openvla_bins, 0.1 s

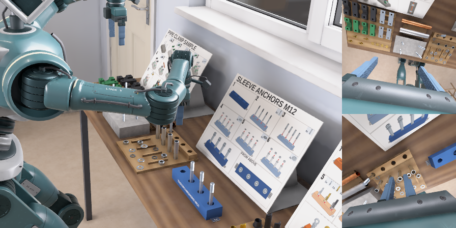R 26 18 1508, -5 91 41, 14 42 -90, 24. L -204 -287 1682, -3 91 42, 40 40 -82, 110. Base. Camera 1547, 4 -91 -42

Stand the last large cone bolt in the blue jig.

125 122 145 128 128 128 56 128 128 128 128 128 128 255 128 128 128
